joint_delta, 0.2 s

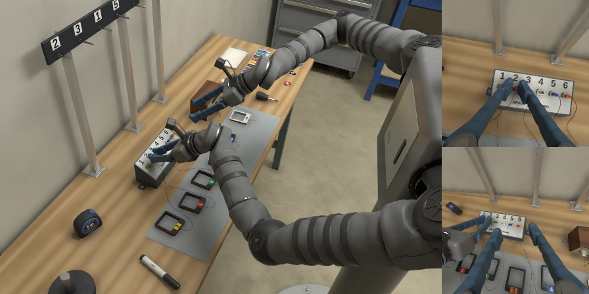R joints 64 60 -82 119 44 -62 -99, 615 -237 190, 76 16 -63, 21 -98 0, 55. L joints 44 -4 -59 68 14 -74 -104, 703 -101 92, 78 -11 -61, -14 -99 0, 10. Camera 321 673 960, 16 -70 -70, -96 -27 5

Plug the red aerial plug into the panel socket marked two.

R500500500499500501499500 L505496495477493520500490
